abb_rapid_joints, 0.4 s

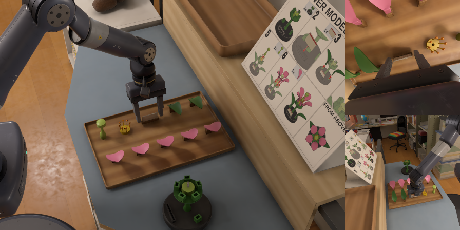R joints -28 58 73 -15 53 114, 540 200 34, 5 -20 -98, -97 -22 0, 63. Torso joints 523. Base. Camera 459 -800 1098, 10 68 -73, 99 -15 0
MoveAbsJ [-27.6,58.2,72.8,-14.8,52.8,114.2], vmax, fine, tool0;
g_MoveTo 62.5;
Set_torso [523.3];
Set_base [0.0,0.0,0.0];

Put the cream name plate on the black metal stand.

MoveAbsJ [-27.6,58.1,72.8,-14.6,52.8,114.3], vmax, fine, tool0;
g_MoveTo 38.8;
Set_base [0.1,0.0,0.0];
